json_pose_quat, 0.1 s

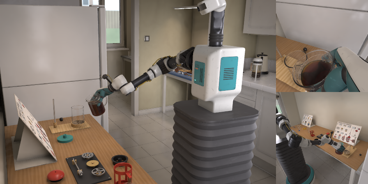R 443 -623 159, 58 10 -81, 21 -98 3, 89, tips 15 -6 124, 20 101 126, 4 95 126, -13 93 121, -28 95 107. Base. Camera 786 1083 686, -34 -91 -26, -94 35 1
{"arm": {"position": [0.443, -0.623, 0.159], "rotation": [0.018, -0.946, -0.103, -0.307], "gripper": 0.089, "thumb": [0.015, -0.006, 0.124], "index": [0.020, 0.101, 0.126], "middle": [0.004, 0.095, 0.126], "ring": [-0.013, 0.093, 0.121], "little": [-0.028, 0.095, 0.107]}, "base": [0.000, 0.000, 0.000]}

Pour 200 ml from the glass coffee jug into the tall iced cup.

{"arm": {"position": [0.452, -0.648, 0.161], "rotation": [0.021, -0.950, -0.148, -0.275], "gripper": 0.075, "thumb": [0.018, 0.029, 0.126], "index": [0.020, 0.083, 0.129], "middle": [0.004, 0.091, 0.126], "ring": [-0.013, 0.095, 0.122]}}
